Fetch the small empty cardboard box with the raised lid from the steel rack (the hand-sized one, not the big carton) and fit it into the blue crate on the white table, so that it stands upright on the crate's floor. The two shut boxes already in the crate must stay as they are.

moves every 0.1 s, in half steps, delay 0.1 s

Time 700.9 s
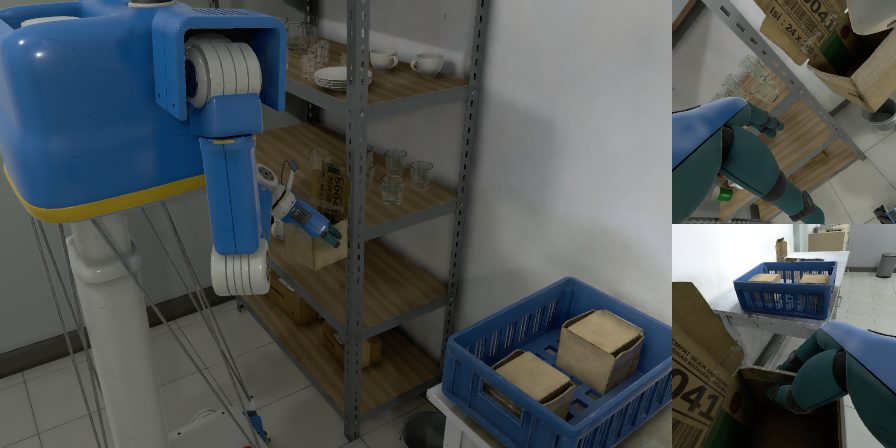C527 R501665550552571547558510420000t515537624i521549625m504552624e459633467 L445657581500600500417500444096t515512623i521394624m504394625e345614546

B490450493
B491454494
B492458494
B493463495
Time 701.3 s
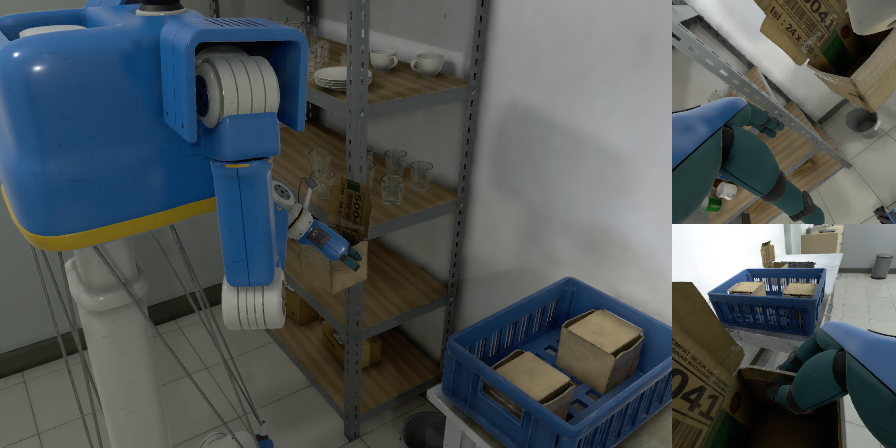C527 R511665527553571546557511418000t515537624i521549625m504552624e467633445 L456657559500600500416500445096t515512623i521394624m504394625e354614526

B494469495
B495474496
B496480497
B497486498
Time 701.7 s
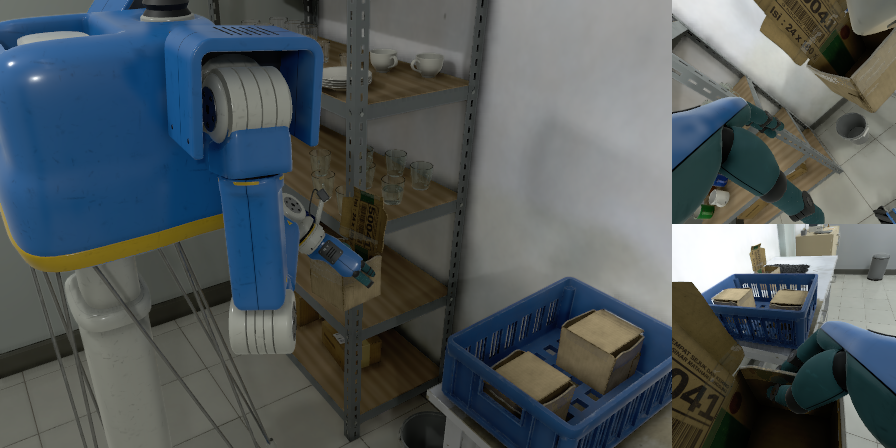C527 R516665512554571545555511417000t515537624i521549625m504552624e472633431 L462657545500600500415500447096t515512623i521394624m504394625e360614514

B498492499
hold
hold
hold
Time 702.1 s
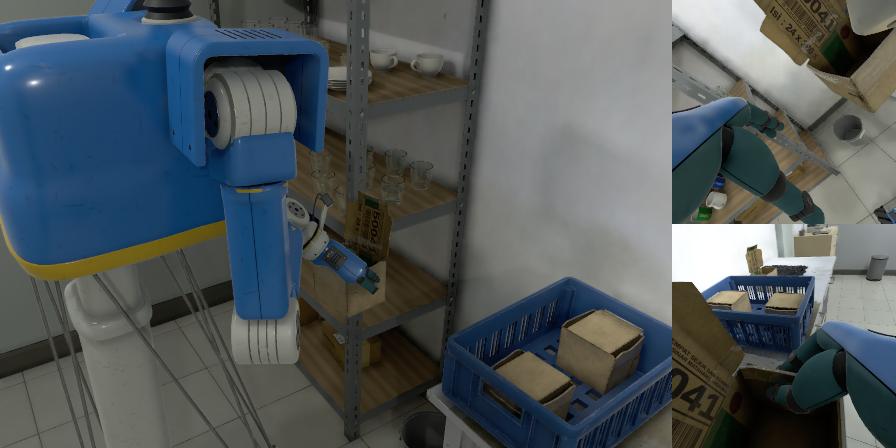C527 R518665508554571545555510417000t515537624i521549625m504552624e473633427 L464657541500600500415500447096t515512623i521394624m504394625e362614510

hold
hold
hold
R514492491
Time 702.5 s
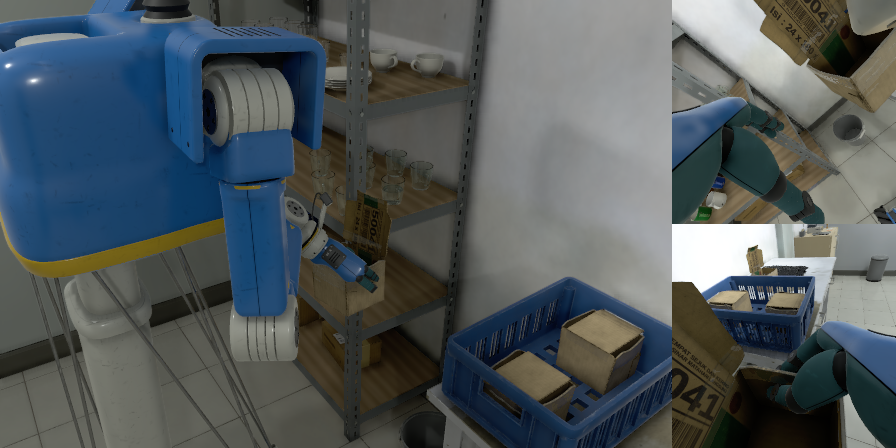C527 R518665509554571545555510417000t515537624i521549625m504552624e473633427 L463658542500600500415500447096t515512623i521394624m504394625e362614510

R528486485503502501500
R551476475504502502500e497498481
R569472466504502502500e492496477
R585464458504504502500e487496480
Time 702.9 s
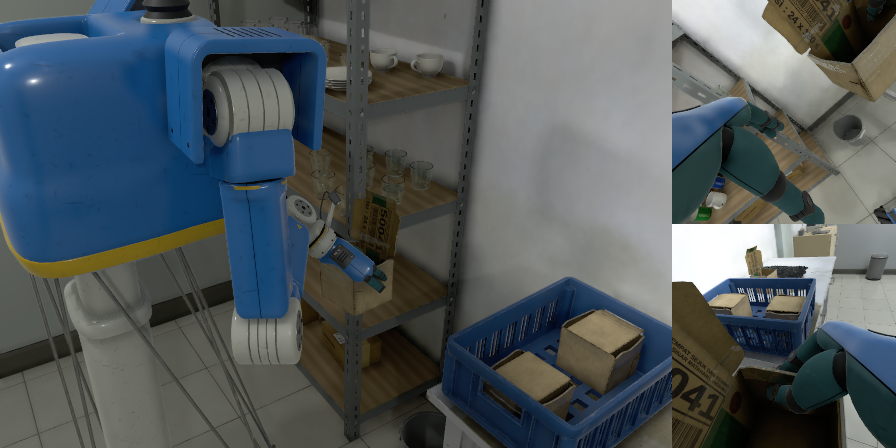C527 R523663506554571545554512417000t515537624i521549625m504552624e474633424 L463658542500600500415500447096t515512623i521394624m504394625e362614510

R594460455507504503500e504496481
R598460452507504503500e524496478
R599460451506504501500e541494479
R600464453506504501500e547490480
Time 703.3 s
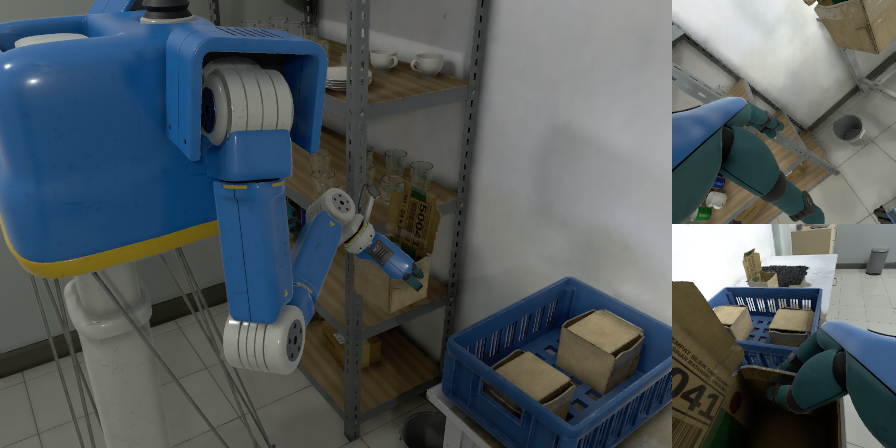C527 R541656497553571546552516416000t515537624i521550625m504552624e474632420 L463658542500600500415500447096t515512623i521394624m504394625e362614510

R602470452506504501500e549488481
R602478452e551486480
R602486452e552486481
R602492452e550484482
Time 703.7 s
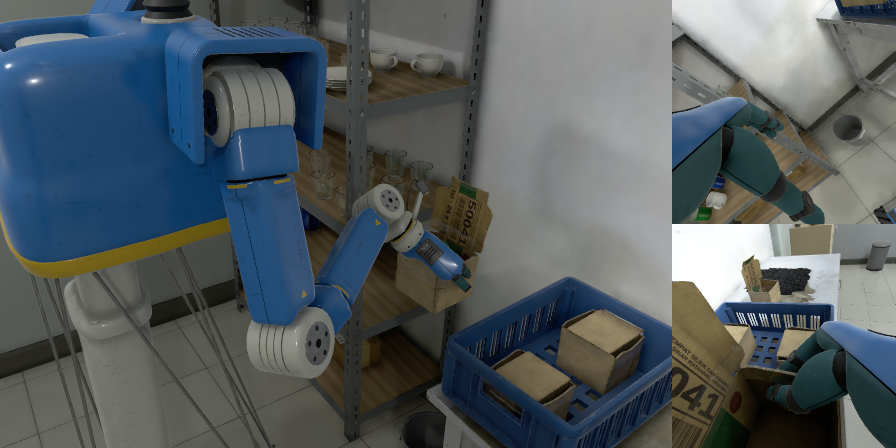C527 R562650487553570547550519415000t515537624i521550625m504552624e484630416 L464658542500600500415500447096t515512623i521394624m504394625e362614510

R602496452e551482484
R605498453e553480486
R605498453t504515495m500497498e553478490
R605498453e554476492
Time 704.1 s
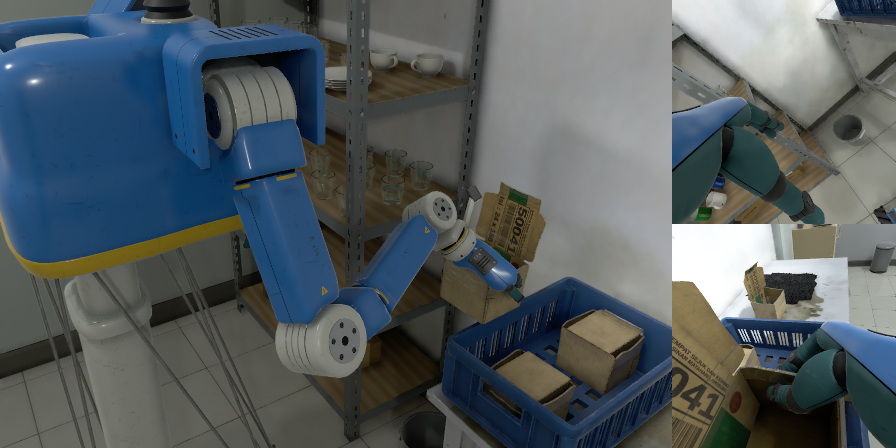C527 R583649478554570547550519415000t515537624i521550625m504552624e495626412 L464658542500600500415500447096t515512623i521394624m504394625e362614510

R600500453e552476496
R591510457e547480499
R581524463e540482503
R566536470
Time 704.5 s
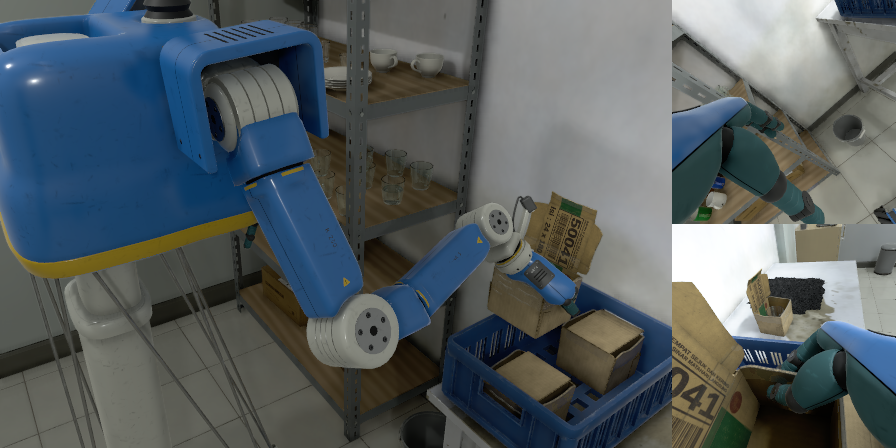C527 R604651468554570547550519415000t515538624i521550626m504553624e505622411 L464658542500600500415500447096t515512623i521394624m504394625e362614510

R555540475
R539536480
R527526487
R512514493
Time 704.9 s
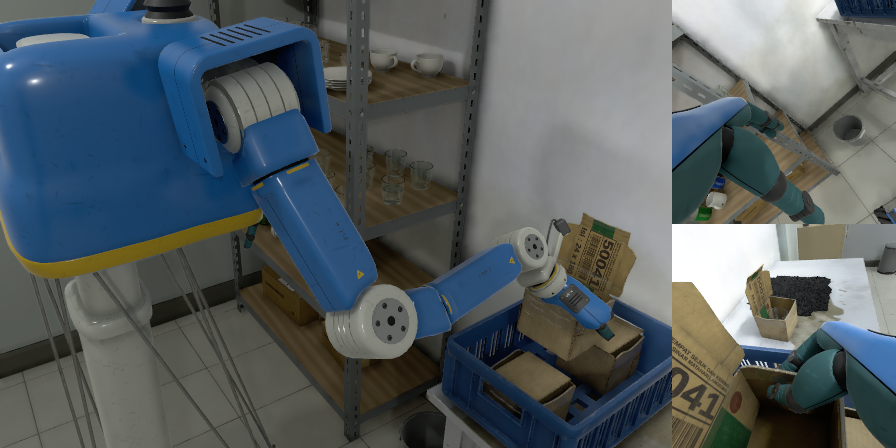C527 R617659463554570548550519416000t515538624i521550626m504553624e510619413 L464658542500600500415500447096t515512623i521394624m504394625e362614510

hold
hold
hold
hold
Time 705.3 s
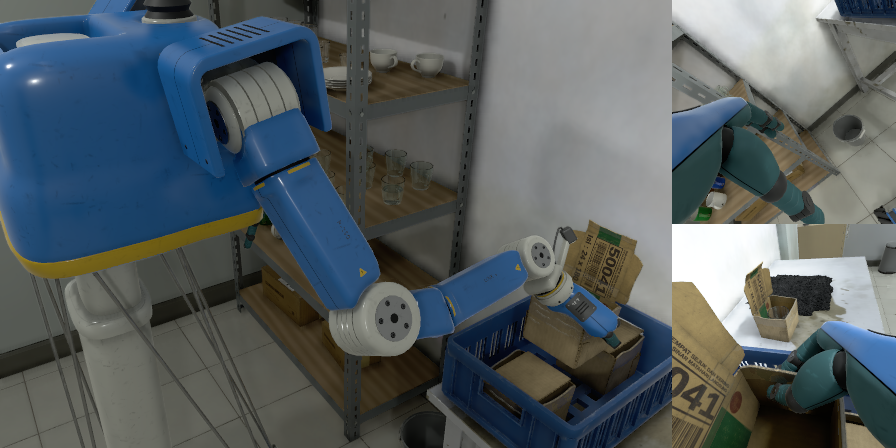C527 R618661462554570547550519415000t515538624i521550626m504553624e511619414 L464658542500600500415500447096t515512623i521394624m504394625e362614510

hold
R496494505
hold
hold
hold
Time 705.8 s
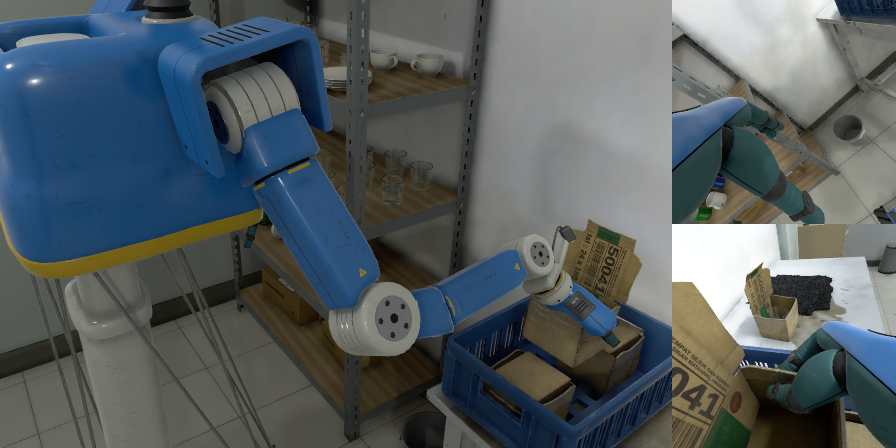C527 R618661463554570547550519415000t515538624i521550626m504553624e511619414 L464658542500600500415500447096t515512623i521394624m504394625e362614510

R497508502500502500500
R496522500
R496534500500502500500
R497538499
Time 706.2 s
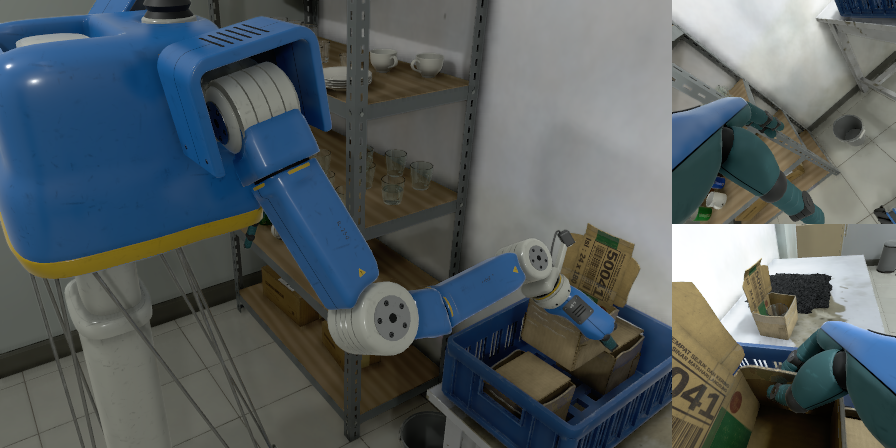C527 R618664463554570547549519415000t515538624i521550626m504553624e511620415 L464658542500600500415500447096t515512623i521394624m504394625e362614510

R498544501e500504512
R498546501e502502511
R497550499
R496552500
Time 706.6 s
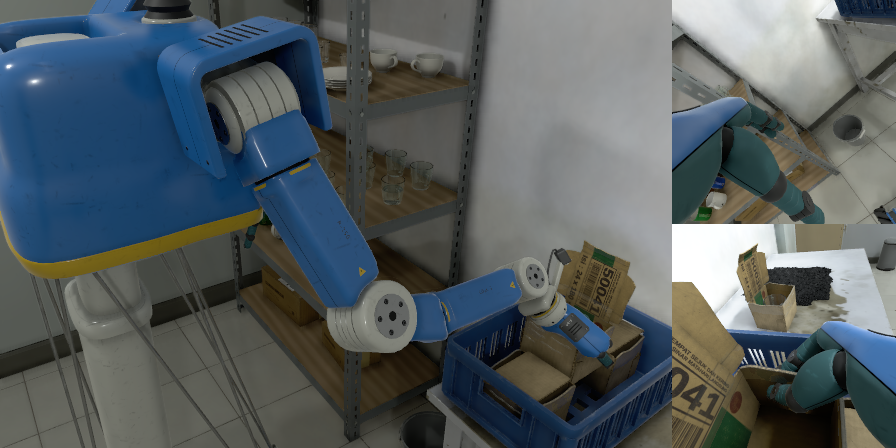C527 R618674463554570547549519415000t515538624i521550626m504553624e511621417 L464658542500600500415500447096t515512623i521394624m504394625e362614510

R497550499
R498546501
R498540501
R496532500
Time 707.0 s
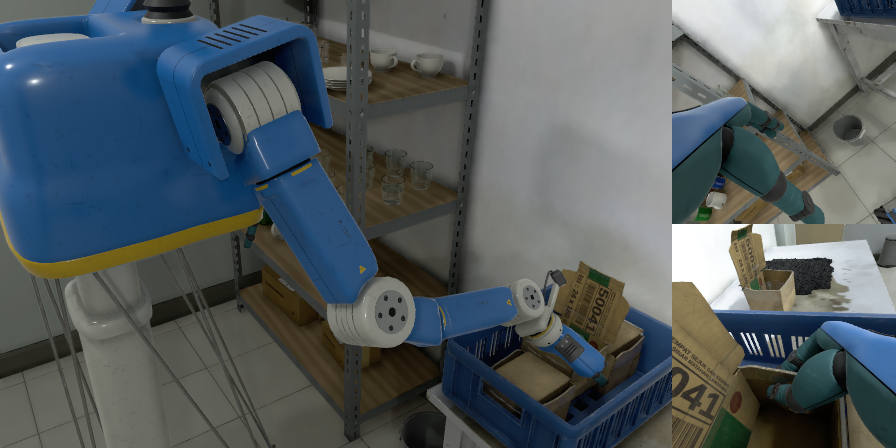C527 R618684463554570547549519415000t515538624i521550626m504553624e511622422 L464658542500600500415500447096t515512623i521394624m504394625e362614510

R497522499
R497516499
R498508501
hold
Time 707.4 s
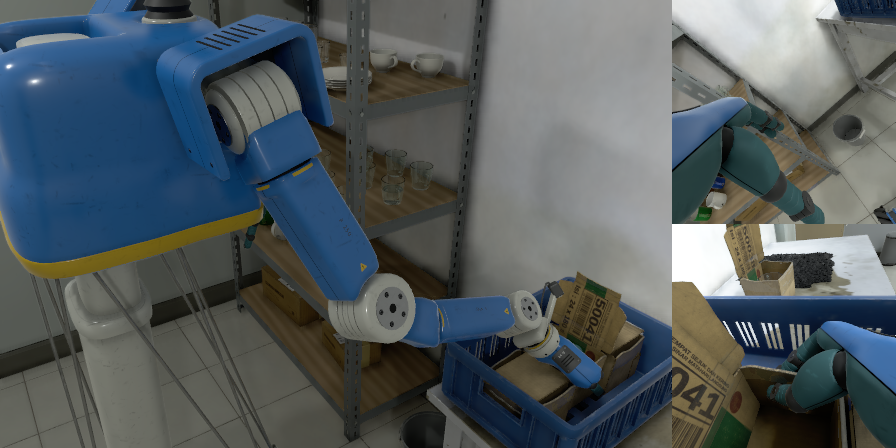C527 R618690463554570547549519415000t515538624i521550626m504553624e511622425 L464658542500600500415500447096t515512623i521394624m504394625e362614510

hold
R497496499
hold
hold
hold
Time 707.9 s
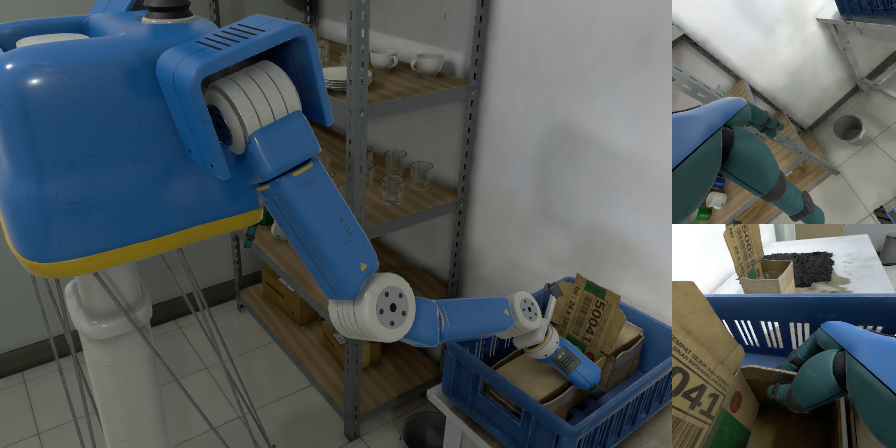C527 R618690463554570547549519415000t515538624i521550626m504553624e511622425 L464658542500600500415500447096t515512623i521394624m504394625e362614510

R499496498
hold
R499496498
hold
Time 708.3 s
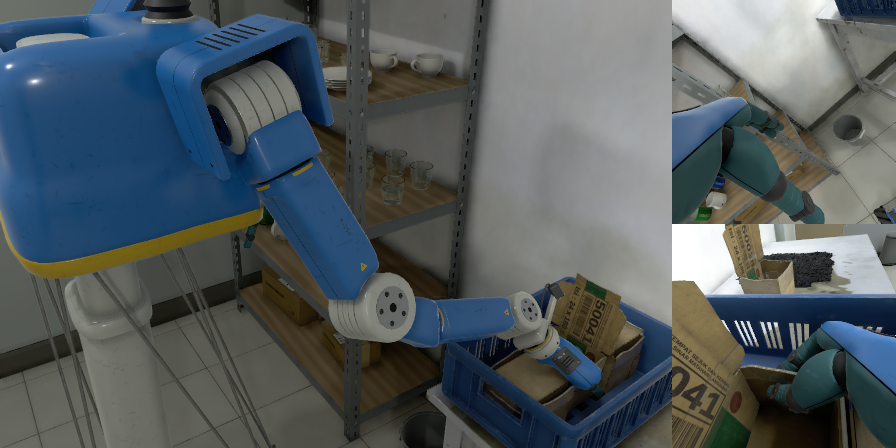C527 R618690462554570547549519415000t515538624i521550626m504553624e511622425 L464658542500600500415500447096t515512623i521394624m504394625e362614510

hold
Rt501507498i500497499m500498499
Rt501500500i500501500m500499500
Rt500498500i500502501m500502500
Rt500496500i500508502m500504500
